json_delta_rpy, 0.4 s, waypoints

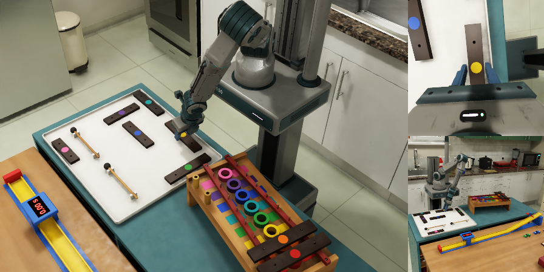R 365 -51 21, -3 -37 -93, -100 7 1, 42. Base. Camera 1129 944 1181, -48 -55 -68, -75 66 0

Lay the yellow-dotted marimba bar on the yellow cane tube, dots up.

{"arm": {"position": {"x": 0.1, "y": 0.2, "z": 4.5}, "rotation": {"roll": 0.1, "pitch": 0.0, "yaw": 0.0}, "grip": 0.23}, "base": {"forward": -0.1, "left": 0.0, "turn_left": 0.0}}
